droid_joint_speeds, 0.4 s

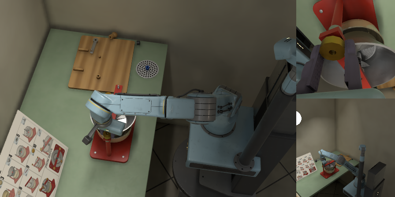R joints -68 41 -67 83 8 97 72, 522 267 192, 0 0 -100, 98 -20 0, 30. Torso joints 401. Base. Camera 324 932 1473, 4 -55 -84, -99 -13 4

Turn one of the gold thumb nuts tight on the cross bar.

[-0.23, 0.35, -0.72, 0.15, 0.30, 0.40, 1.58, 1.00, -0.001, 0.000, 0.000, 0.000]
